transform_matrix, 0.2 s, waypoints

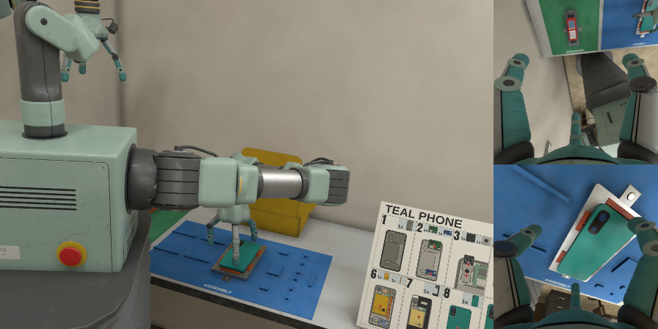R 394 -350 38, -1 0 -100, -41 -91 0, 142, tips 0 -64 147, 75 43 141, -80 46 139. L 467 44 494, 0 0 -100, 0 -100 0, 142, tips 0 82 147, 71 -41 147, -71 -41 147. Base. Camera -669 -278 666, 94 -9 -33, -7 -100 7
right matrix: 0.911 -0.411 -0.006 0.394 -0.411 -0.911 0.001 -0.350 -0.006 0.001 -1.000 0.038; gripper: 0.142; thumb: 0.000 -0.064 0.147; index: 0.075 0.043 0.141; middle: -0.080 0.046 0.139
left matrix: 1.000 0.001 -0.003 0.467 0.001 -1.000 0.003 0.044 -0.003 -0.003 -1.000 0.494; gripper: 0.142; thumb: 0.000 0.082 0.147; index: 0.071 -0.041 0.147; middle: -0.071 -0.041 0.147
base: 0.000 0.000 0.000

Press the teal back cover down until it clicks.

right matrix: 0.911 -0.411 -0.002 0.394 -0.411 -0.911 -0.001 -0.348 -0.001 0.002 -1.000 0.050; gripper: 0.113; thumb: 0.000 -0.065 0.146; index: 0.056 0.032 0.147; middle: -0.057 0.033 0.147
left matrix: 1.000 0.001 -0.001 0.466 0.001 -1.000 0.001 0.047 -0.001 -0.001 -1.000 0.494
